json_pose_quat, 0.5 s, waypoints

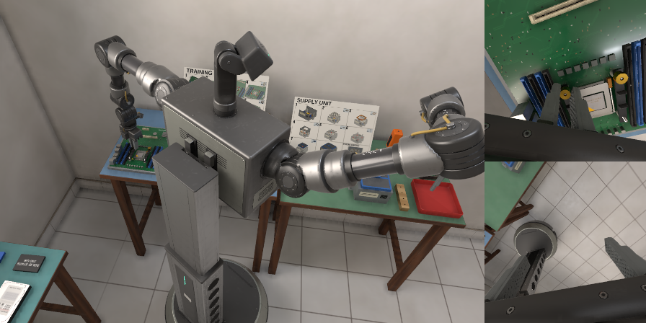R 400 -490 1321, 0 0 -100, 0 -100 0, 110. L 86 655 895, 0 0 -100, 7 -100 0, 15. Base. Camera -523 -547 2129, 53 44 -73, 67 -74 4
{"right": {"position": [0.400, -0.490, 1.321], "rotation": [0.002, -1.000, 0.000, 0.001], "gripper": 0.110}, "left": {"position": [0.086, 0.655, 0.895], "rotation": [0.000, 0.999, 0.033, -0.001], "gripper": 0.015}, "base": [0.000, 0.000, 0.000]}

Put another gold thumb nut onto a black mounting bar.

{"left": {"position": [0.086, 0.655, 0.904], "rotation": [0.000, 0.999, 0.032, -0.001], "gripper": 0.022}}
